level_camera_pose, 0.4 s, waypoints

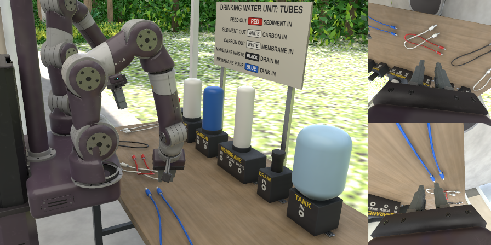R -51 532 1025, -11 86 49, -99 -4 -15, 25. L -238 384 1337, 29 95 -8, -41 20 89, 28. Base. Camera 636, 1 32 95, 100 -2 0
R487633506489586549401496485025 L440596584529595492459520589028 B500500500

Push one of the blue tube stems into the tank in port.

R482647521478580555407499463025
